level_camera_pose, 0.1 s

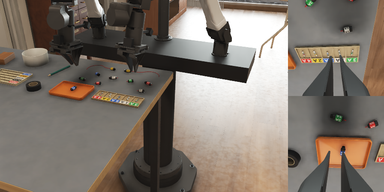R -264 418 1027, -9 99 -10, 90 3 -44, 20. L -40 416 955, -15 97 -19, 93 8 -35, 13. Camera 1311, -1 48 88, 100 1 0
R434604507491599490590503456020 L490604489485597481593508465013

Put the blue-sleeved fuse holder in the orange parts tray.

done
